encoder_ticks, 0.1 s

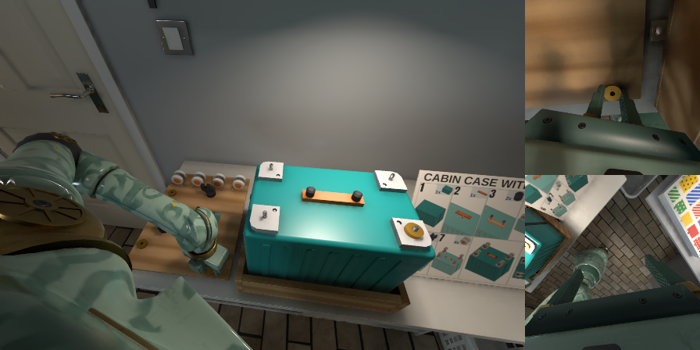R joints 117 -23 67 96 -2 159 28, 415 -391 500, 0 0 -100, 0 -100 0, 110. L joints 43 74 -89 133 62 -77 -76, 240 305 22, 0 0 -100, 22 -98 0, 27. Torso joints 306. Base. Head 38 45. Camera 143 50 625, 56 43 -71, 61 -79 0
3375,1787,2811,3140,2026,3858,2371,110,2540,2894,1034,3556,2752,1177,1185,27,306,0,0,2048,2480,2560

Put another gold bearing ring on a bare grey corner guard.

3375,1787,2811,3140,2027,3858,2371,110,2562,2923,1049,3596,2797,1148,1186,0,307,0,0,2048,2479,2560
